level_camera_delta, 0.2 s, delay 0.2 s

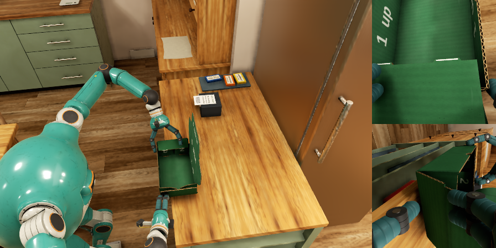R -112 974 538, 3 45 89, -1 -89 45, 29, tips 0 -24 146, 12 22 146, -12 23 147. L -114 975 836, 29 76 -58, -95 29 -10, 109, tips 0 64 145, 12 -63 147, -12 -63 146. Base. Camera 1898, -2 71 71, 100 3 0

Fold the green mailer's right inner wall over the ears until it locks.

R531484541495495495501t500500500i500501500m500500500 L498509499500500505485t500499500i500500500m500519503 B500500500
